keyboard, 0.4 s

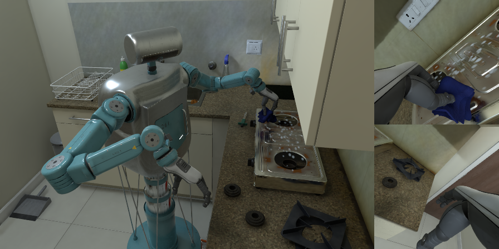R -16 639 674, 0 100 0, 90 0 -44, 92, tips 15 -7 124, 21 101 125, 4 100 125. L 410 738 1395, 0 100 1, -99 0 10, 13, tips 32 -24 125, 22 -55 127, 5 -48 125. Base. Camera 1762, -2 50 87, 100 4 0

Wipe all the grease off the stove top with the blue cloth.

L> d16 f41 w29 q1 x12
